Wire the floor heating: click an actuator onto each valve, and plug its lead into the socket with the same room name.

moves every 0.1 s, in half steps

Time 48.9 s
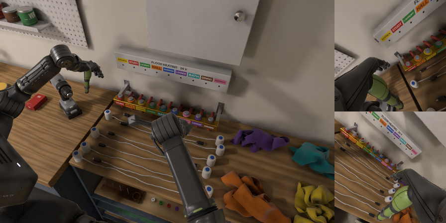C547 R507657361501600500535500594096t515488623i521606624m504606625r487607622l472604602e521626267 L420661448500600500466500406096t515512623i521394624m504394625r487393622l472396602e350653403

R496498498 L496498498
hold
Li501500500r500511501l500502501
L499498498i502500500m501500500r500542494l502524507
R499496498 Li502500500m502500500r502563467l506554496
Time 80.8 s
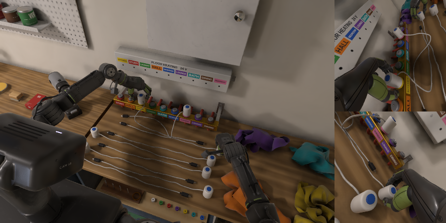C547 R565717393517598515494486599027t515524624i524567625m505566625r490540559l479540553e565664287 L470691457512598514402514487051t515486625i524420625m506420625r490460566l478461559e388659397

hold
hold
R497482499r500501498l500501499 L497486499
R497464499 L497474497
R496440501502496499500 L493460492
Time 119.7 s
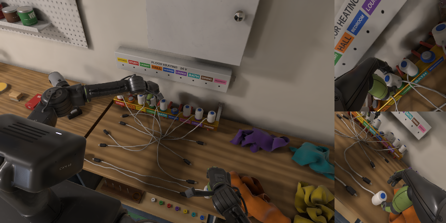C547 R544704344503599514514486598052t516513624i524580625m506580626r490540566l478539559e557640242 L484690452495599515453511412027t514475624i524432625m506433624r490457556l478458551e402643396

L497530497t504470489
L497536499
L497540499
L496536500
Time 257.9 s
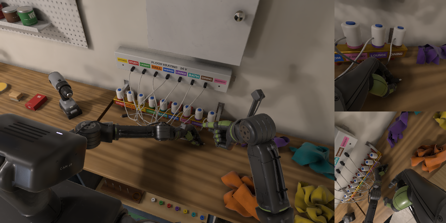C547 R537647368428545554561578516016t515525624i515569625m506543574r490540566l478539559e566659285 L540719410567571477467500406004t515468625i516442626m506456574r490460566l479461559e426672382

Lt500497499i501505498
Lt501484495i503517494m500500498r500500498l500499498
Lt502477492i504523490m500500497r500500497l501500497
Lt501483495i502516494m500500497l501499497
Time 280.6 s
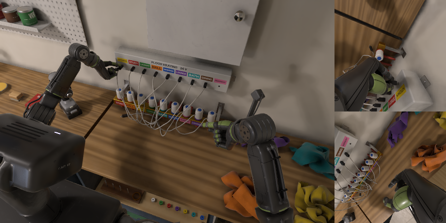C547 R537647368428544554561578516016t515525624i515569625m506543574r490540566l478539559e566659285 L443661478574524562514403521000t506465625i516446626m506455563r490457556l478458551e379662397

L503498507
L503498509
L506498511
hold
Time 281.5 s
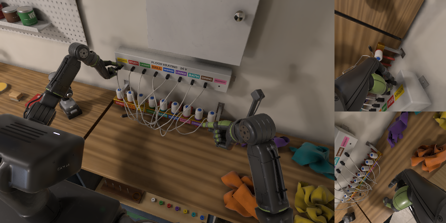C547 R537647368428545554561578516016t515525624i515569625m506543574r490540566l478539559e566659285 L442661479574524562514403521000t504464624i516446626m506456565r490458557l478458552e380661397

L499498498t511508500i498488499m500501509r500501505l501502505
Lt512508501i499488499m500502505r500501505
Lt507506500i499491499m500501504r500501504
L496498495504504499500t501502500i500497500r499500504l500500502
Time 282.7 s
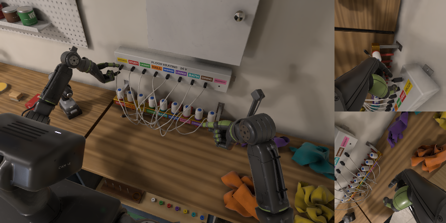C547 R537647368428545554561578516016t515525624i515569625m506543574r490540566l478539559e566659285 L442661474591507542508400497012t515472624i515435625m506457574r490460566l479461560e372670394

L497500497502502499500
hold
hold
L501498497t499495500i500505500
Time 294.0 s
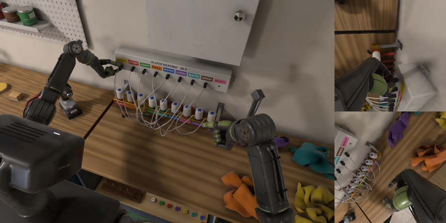C547 R537647368428544554561578516016t515525624i515569625m506543574r490540566l478539559e566659285 L444660478594514531512401507000t514463623i516441625m507455563r490457556l478459551e382657397

hold
L504496505
hold
L506496504
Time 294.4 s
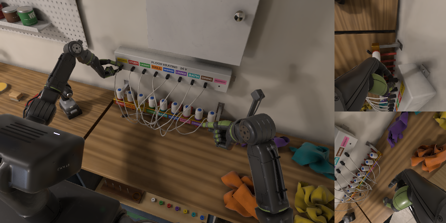C547 R537647368428545554561578516016t515525624i515569625m506543574r490540566l478539559e566659285 L444660478594514531513401507000t513463623i516441625m507455563r490457556l478459551e382657397

L508496504
L508494504
L507494506t506476490
L505494509
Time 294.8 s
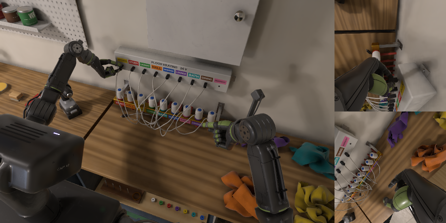C547 R537647368428544554561578516016t515525624i515569625m506543574r490540566l478539559e566659285 L444660478594514531513401508000t513462623i516441625m507455563r490457556l478459551e382657398

L505494509
L507494508
hold
hold
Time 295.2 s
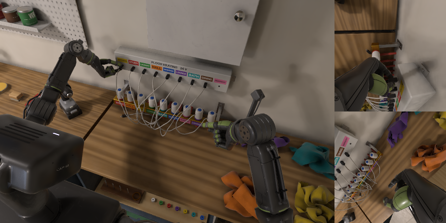C547 R537647368428545554561578516016t515525624i515569625m506543574r490540566l478539559e566659285 L444660478594514530513401508000t513462623i516441625m507455563r490457556l478459551e383656398

hold
L507496508t508477490
L508496510
L509494512
L509494512
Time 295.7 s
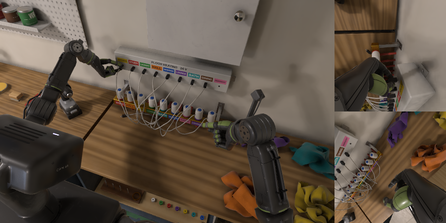C547 R537647368428544554561578516016t515525624i515569625m506543574r490540566l478539559e566659285 L444660479594514530513401508000t513462623i516440625m507455563r490457556l478459551e383656398

L509494512t505476490
L509496514
hold
hold
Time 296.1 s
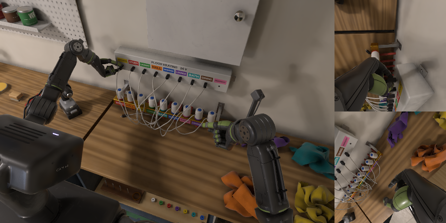C547 R537647368429545554561578516016t515525624i515569625m506543574r490540566l478539559e566659285 L444660479594515530513401508000t510461622i516440625m507455563r490457556l478459551e384655398

hold
Lt510477490
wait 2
L509490507
L509488507
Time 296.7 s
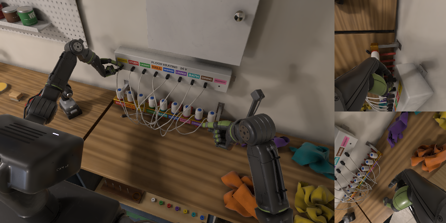C547 R537647368428545554561578516016t515525624i515569625m506543574r490540566l478539559e566659285 L444660480594515530513401508000t509460622i515439625m507455563r490457556l478459551e384654398

hold
L512490508t511478491
hold
Lt508478490
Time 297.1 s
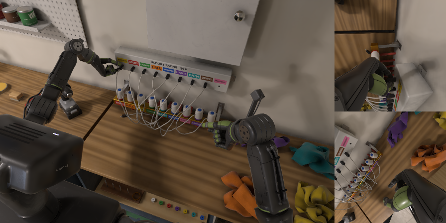C547 R536647368429545554561578516016t515525624i515569625m506543574r490540566l478539559e566659285 L444660480594515530513401508000t510460622i515439625m507455563r490457556l478459551e385654398

L510492509
hold
L512492508
hold
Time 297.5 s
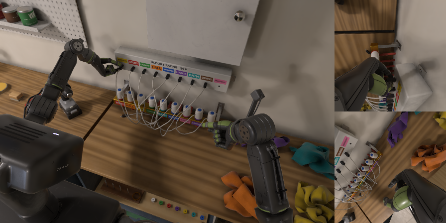C547 R536647368429545554561578516016t515525624i515569625m506543574r490540566l478539559e566659285 L444660480594515530513401508000t509459622i515439626m507455563r490457556l478459551e385654398

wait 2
L513490506
L515488505
L515488507
hold
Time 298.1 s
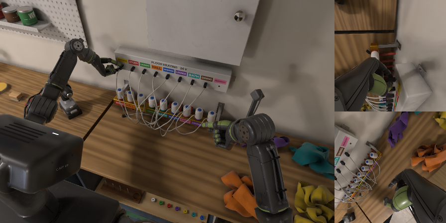C547 R536647368429545554561578516016t515525624i515569625m506543574r490540566l478539559e566659285 L445660480594515531513401508000t508459621i515438626m507455563r490457556l478459551e385653398

L514490508
L514490510
hold
hold
hold
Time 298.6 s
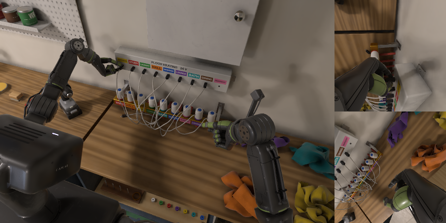C547 R536647368429545554561578516016t515525624i515569625m506543574r490540566l478539559e566659285 L445660480594515531513401508000t508459621i515438626m507455563r490457556l478459551e386653398

L514488510
hold
L517488511
hold
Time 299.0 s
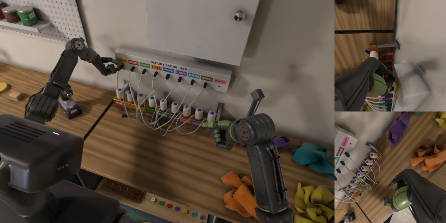C547 R536647368429545554561578516016t515525624i515569625m506543574r490540566l478539559e566659285 L445659481594515531513401508000t508459621i515438626m507455562r490457556l478459551e386651398

L513490506
hold
hold
L514490508
hold
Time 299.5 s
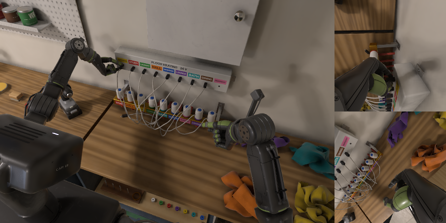C547 R536647368429545554561578516016t515525624i515569625m506543574r490540566l478539559e566659285 L445659481594515531513401508000t508459621i515438626m507455562r490457556l478459551e387651398

L514492510
hold
hold
hold
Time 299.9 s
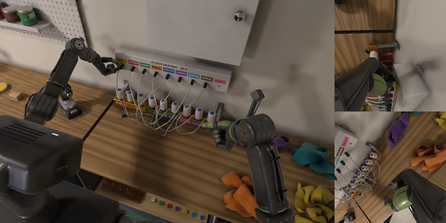C547 R536647368429545554561578516016t515525624i515569625m506543574r490540566l478539559e566659285 L445659481594515530513401508000t508459621i515438626m507455562r490457556l478459551e387650398

L508494504t505489497i503516495
L500498500t501500500i500501500
L500498500t500502500i500498500
Lt500503500i499496500
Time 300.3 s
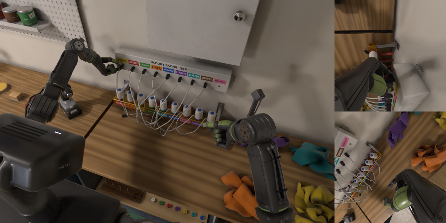C547 R537647368429545554561578516016t515525624i515569625m506543574r490540566l478539559e566659285 L445660482594514531512401507001t508461622i515436626m507455562r490457556l478459551e386653398

L497492497t502510501i500493500m500500502r500501502l500501501
L485488493t505513502m500503504r501503503l500501504
L461488482t505510502i500498499m500501505r500502506l500501503
L441490469503502501500t504505501m499500506r500501504l501501505
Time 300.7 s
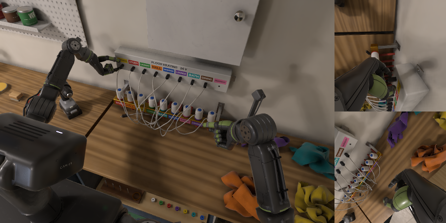C547 R537647368428544554561578516016t515525624i515569625m506543574r490540566l478539559e566659284 L440658479594514531513401507015t512473624i515431625m507457567r490460561l478460554e382655398

L434490448508506505500t503502501m499500506r500500503l501500503
L439486427514512510500m500500505r500500502l500500503
L449486410523518515500i500501500m500501503r500500502l500500502e416544474
L459486402527522520500m500500502r500500502e419532471
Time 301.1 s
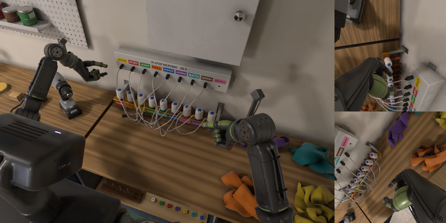C547 R537647368428545554561578516016t515525624i515569625m506543574r490540566l478539559e566659285 L428656463595519525522403492016t515475624i515431625m506457573r490460564l478460558e365665393

L473500410526524529500m500500502r500500502
L486514428523524534500r500500502l501500501
L498530448522522541500
L504538458521522545500l500501501
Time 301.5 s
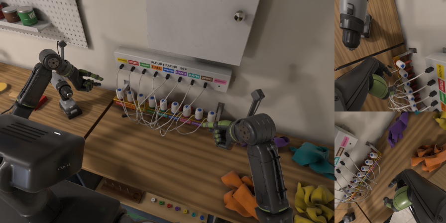C547 R537647368428545554561578516016t515525624i515569625m506543574r490540566l478539559e566659285 L425661448590542515544416470016t515475624i515431625m506457574r490460566l479460559e355668389

L507540461519522546500
L508540459519522546500
L508540459522522547500e490478502
L506542459522522547500l501500500e490474502
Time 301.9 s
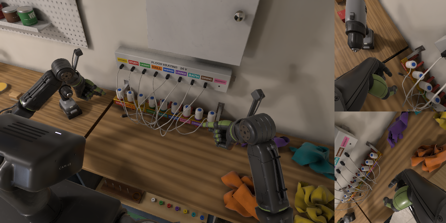C547 R537647368428545554561578516016t515525624i515569625m506543574r490540566l478539559e566659285 L427672440571569511564442449016t515475624i515431625m506457574r490460566l478461560e353666389

L506544459520520548500e495472504
L508544459519520546500e503470507
L508544459519522546500e508468510
L510546458519522546500e518466513
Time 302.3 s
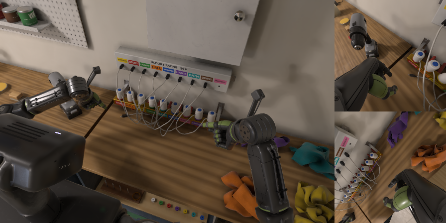C547 R537647368428545554561578516016t515525624i515569625m506543574r490540566l478539559e566659285 L428682431544589514570475433016t515475624i515431625m506457574r490460566l479461560e353659391

L511544462519520544500e523462515
L512546468518518542500e530464517
L515548490514514533500e538478516
L523546515510510522500e544498514
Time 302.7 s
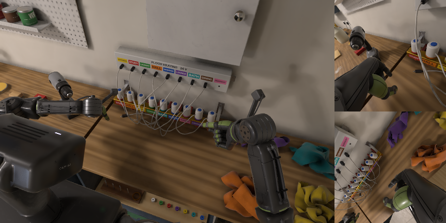C547 R537647368428544554561578516016t515525624i515569625m506543574r490540566l478539559e566659285 L431693428521595521564504423016t515475624i515431625m506457574r490460566l479461560e360652394

L528546541504506511500e545514511
L532548558501502504500e544522509
L534544564e546518509
L532540558
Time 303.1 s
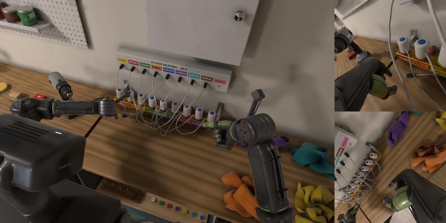C547 R537647368428545554561578516016t515525624i515569625m506543574r490540566l478539559e566659285 L437702439517596522562507422016t515475624i515431625m506457574r490460566l479461560e369656396

L523528545
L514518527
L507508512
hold
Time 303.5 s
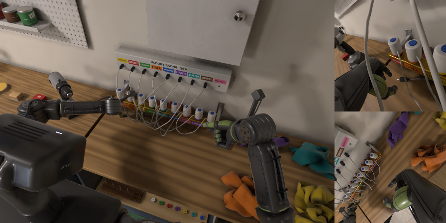C547 R537647368428544554561578516016t515525624i515569625m506543574r490540566l478539559e566659285 L441707446517596522562507422016t515475624i515431625m506457574r490460566l479461560e374658397

hold
hold
L503508507
L511522519500502500500
L519536527
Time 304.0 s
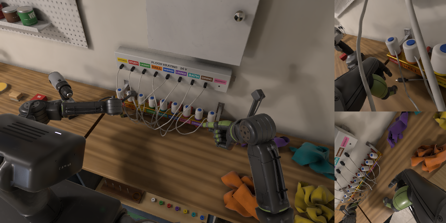C547 R537647368428544554561578516016t515525624i515569625m506543574r490540566l478539559e566659285 L443710448518596522562507422016t515475624i515431625m506457574r490460566l479461560e376659397

L520542531t500495500i500504500
L513536523502502499500
L507522512t500495500i500504500
Lt500495500i500504500
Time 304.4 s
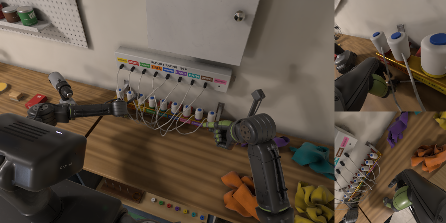C547 R537647368428544554561578516016t515525624i515569625m506543574r490540566l478539559e566659285 L446717453518596522561507421009t515470624i515435625m506457574r490460566l479461560e381663396

L497500499t500495500i500504500
Lt500495500i500504500
L497498497t500495500i500504500
L493496486t500498499i500502499e499492503
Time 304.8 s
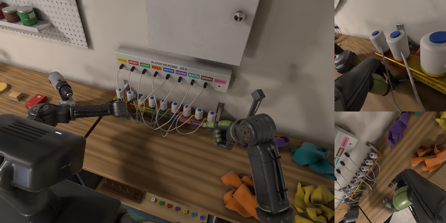C547 R537647368428544554561578516016t515525624i515569625m506543574r490540566l478539559e566659285 L446718453518596522561507421003t515466625i515438626m506457574r490460566l479461560e381663396

L487496471t501493498i501507498m500500498r500500499l500500499
L479492448t501488496i502512496m500500497r500500497l500500497
L472492429t501486495i502513496m500500497l501500497
L468492425499506503500t501486495i502513496m500500497r500500497
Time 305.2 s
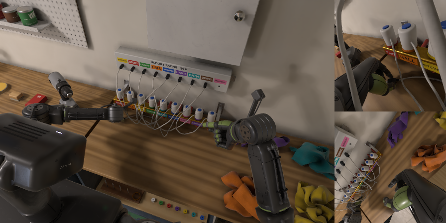C547 R537647368428544554561578516016t515525624i515569625m506543574r490540566l478539559e566659285 L442717443518596523561507421000t515464624i516440625m507457572r490460563l479461557e375663396

L469492428500516504500m500500497r500500497l501499497e455496493
L477496443500528506500m500500497e453484494
L482498458499540509500m500500497r500500497l500500498e454486491
L486500467498548511500m500500497r500499497l500500498e453486490
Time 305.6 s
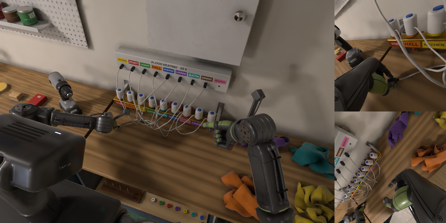C547 R537647368428544554561578516016t515525624i515569625m506543574r490540566l478539559e566659285 L438716431517597520544510411000t516463624i516440625m507456568r490460560l479460555e364661394

L487500471500550511500
L487500471500552511500m500500497r500499498l500499498
L487500471500552511500
L489500470500552511500
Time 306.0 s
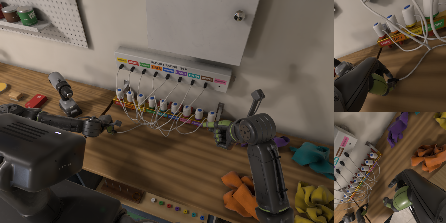C547 R537647368428544554561578516016t515525624i515569625m506543574r490540566l478539559e566659285 L435716424515598513506513401000t516463624i516440625m507456565r490459557l479460552e354658391

L489500470500550513500m500499498r499499499l500499499e458480484
L488500473500550513500e460478483
L488500473500552511500e461478480
L490500472499548509500r500498499
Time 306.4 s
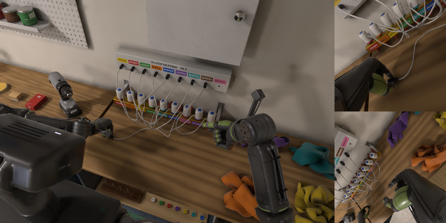C547 R537647368428544554561578516016t515525624i515569625m506543574r490540566l478539559e566659285 L433717419510599509471512405001t516463624i516440625m507455563r490458557l478459551e345654387

L490498474501544508500
L491500482501534508500
L493500488500522504500t500491497i502510497
L497500493499510503500t500497499i501504499
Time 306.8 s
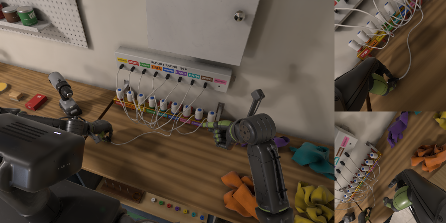C547 R537647368428544554561578516016t515525624i515569625m506543574r490540566l478539559e566659285 L431717414506600507443509418001t516463624i516440625m507455563r490457556l478459551e340652384

Lt500501500i500499500r500501500
Lt499503500i499497500
Lt500505500i499495500
Lt499510500i499492500m500499503r500500503l500500503
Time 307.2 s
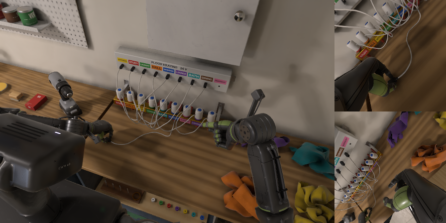C547 R537647368428545554561578516016t515525624i515569625m506543574r490540566l478539559e566659285 L431717414505600507442508419006t516467624i515437625m507455563r490458556l478459551e340651384

Lt500508500i500495500m500501504r500501504l500501503
Lm499501508r500502507l501502506
Lt500502500m499500505
Lm500499504r500501505l500500503
